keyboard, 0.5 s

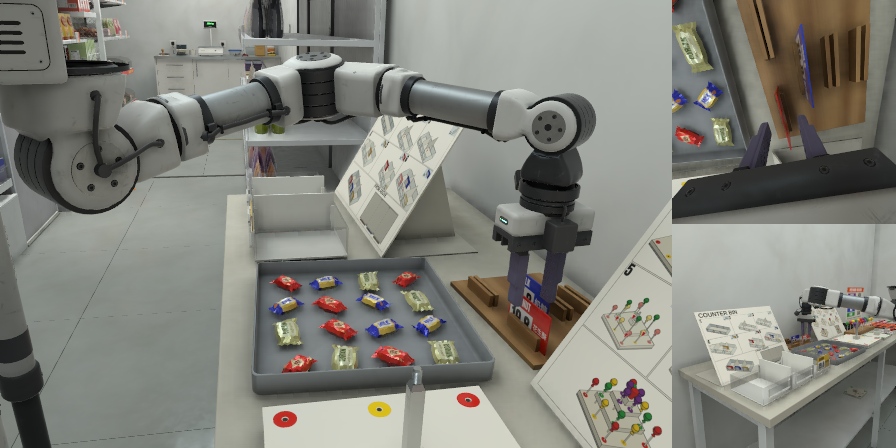R 265 322 623, 1 100 0, 97 -1 24, 38. Base. Camera 1247, 1 35 94, 100 -2 0

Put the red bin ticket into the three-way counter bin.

> f13 x37
